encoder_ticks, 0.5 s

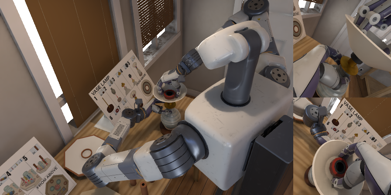R joints 116 44 -123 132 58 -51 72, 449 -97 259, 0 -1 -100, 87 49 -1, 62, tips 14 8 125, 24 85 126, 6 85 125, -10 40 65, -21 38 58. L joints 47 28 -75 86 132 -35 -7, 452 -94 158, -60 -74 -31, -77 63 0, 36, tips 14 -20 124, 24 -69 126, 6 -73 126, -10 -43 56, -22 -42 51. Torso joints 771. Base. Camera -247 485 1066, 62 -40 -67, -61 -79 -9
3371,2548,654,3552,2702,1473,2870,62,14,8,125,24,85,126,6,85,125,-10,40,65,-21,38,58,2587,2371,1198,3026,3546,1649,1972,36,14,-20,124,24,-69,126,6,-73,126,-10,-43,56,-22,-42,51,771,0,0,2048

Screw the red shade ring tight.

3388,2587,612,3434,3182,1696,2023,62,14,8,124,24,85,126,6,86,125,-10,40,65,-21,39,60,2589,2369,1195,3025,3545,1650,1976,21,17,-46,117,22,-57,122,5,-60,122,-10,-43,56,-21,-41,51,770,0,0,2048
